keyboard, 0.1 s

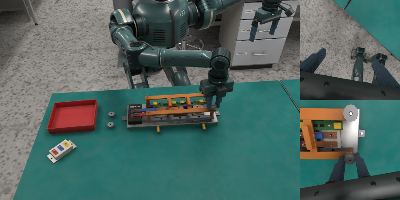R 212 688 723, 0 100 0, 96 0 28, 25. L 479 583 1060, -1 100 0, -88 -1 -47, 110. Base. Camera 780, -3 67 74, 100 4 0

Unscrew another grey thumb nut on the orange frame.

R> q11 x6
